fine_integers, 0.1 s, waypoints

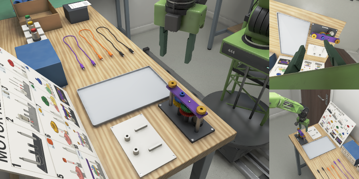R 722 60 192, 0 0 -100, -34 94 0, 60. Camera 1102 401 514, -44 -62 -66, -80 60 -4
72240,6034,19173,-5452,30894,-6,6042

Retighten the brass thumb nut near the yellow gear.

done
